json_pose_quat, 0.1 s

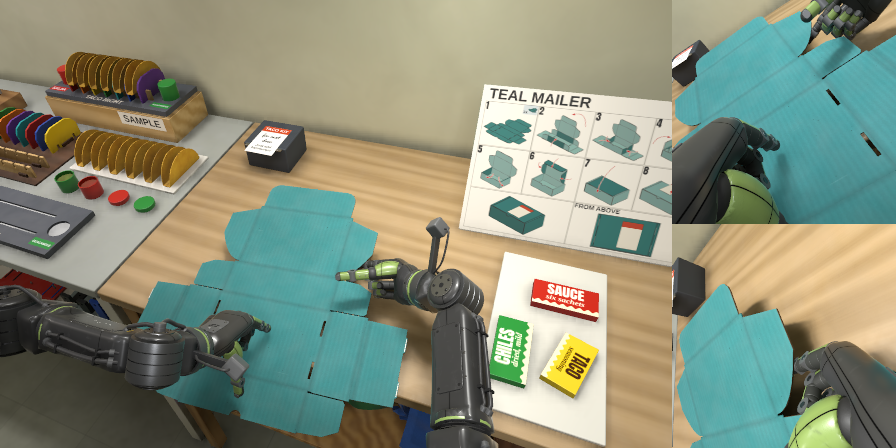R 616 -108 913, -12 98 -18, 79 -2 -61, 72, tips 15 -12 123, 16 106 124, 6 44 75, -10 40 66, -21 39 60. L 416 2 873, 10 -14 -99, -99 -7 -9, 72, tips 15 12 123, 15 -105 124, 6 -44 75, -10 -40 67, -21 -39 60. Base. Camera 96 -328 1580, 65 31 -69, 36 -93 -7
{"right": {"position": [0.616, -0.108, 0.913], "rotation": [0.592, -0.672, -0.374, -0.242], "gripper": 0.072, "thumb": [0.015, -0.012, 0.123], "index": [0.016, 0.106, 0.124], "middle": [0.006, 0.044, 0.075], "ring": [-0.010, 0.040, 0.066], "little": [-0.021, 0.039, 0.060]}, "left": {"position": [0.416, 0.002, 0.873], "rotation": [0.018, 0.725, -0.683, 0.084], "gripper": 0.072, "thumb": [0.015, 0.012, 0.123], "index": [0.015, -0.105, 0.124], "middle": [0.006, -0.044, 0.075], "ring": [-0.010, -0.040, 0.067], "little": [-0.021, -0.039, 0.060]}, "base": [0.000, 0.000, 0.000]}

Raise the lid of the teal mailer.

{"right": {"position": [0.610, -0.116, 0.913], "rotation": [0.588, -0.677, -0.360, -0.258], "ring": [-0.010, 0.040, 0.067], "little": [-0.021, 0.039, 0.059]}, "left": {"position": [0.416, 0.010, 0.874], "rotation": [0.074, 0.714, -0.695, 0.043], "thumb": [0.015, 0.013, 0.123]}}
